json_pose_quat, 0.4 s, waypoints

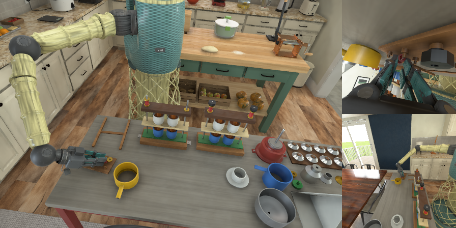R 744 -353 884, -19 82 -54, -97 -23 0, 16. Camera 1343 -193 1674, -73 19 -66, 19 98 7
{"arm": {"position": [0.744, -0.353, 0.884], "rotation": [0.298, -0.688, 0.545, 0.375], "gripper": 0.016}}

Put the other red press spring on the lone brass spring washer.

{"arm": {"position": [0.746, -0.356, 0.948], "rotation": [0.275, -0.712, 0.554, 0.333], "gripper": 0.011}}
